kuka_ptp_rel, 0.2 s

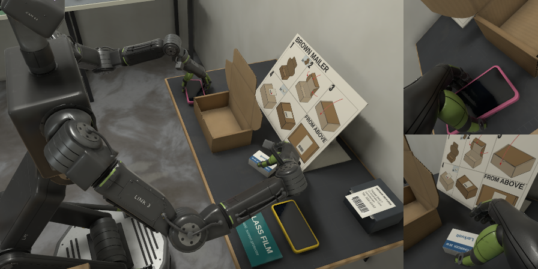R joints 42 38 -24 67 94 -66 -12, 583 -229 78, -14 66 -74, 93 34 13, 76, tips 15 2 125, 21 92 126, 4 93 125, -12 93 122, -28 94 107. L joints 33 39 -29 99 43 -79 15, 522 247 20, -12 1 -99, -96 25 12, 75, tips 16 -2 124, 21 -92 126, 4 -92 125, -13 -91 122, -27 -92 108. Torso joints 388. Base. Camera 98 -791 897, 28 64 -71, 92 -40 0

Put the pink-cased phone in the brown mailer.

R: PTP_REL {A1 0.04, A2 -0.04, A3 -0.02, A4 -0.10, A5 0.00, A6 -0.01, A7 -0.04}
L: PTP_REL {A1 0.03, A2 -0.03, A3 -0.02, A4 -0.07, A5 0.00, A6 0.01, A7 -0.02}
L: GRIP(58.1)
L: SET_thumb({thumb_x 0.4, thumb_y -14.3, thumb_z -1.9})
L: SET_index({index_x 0.0, index_y 8.4, index_z -0.7})
L: SET_middle({middle_x 0.0, middle_y 4.6, middle_z 0.1})
L: SET_ring({ring_x -0.1, ring_y 2.5, ring_z 0.0})
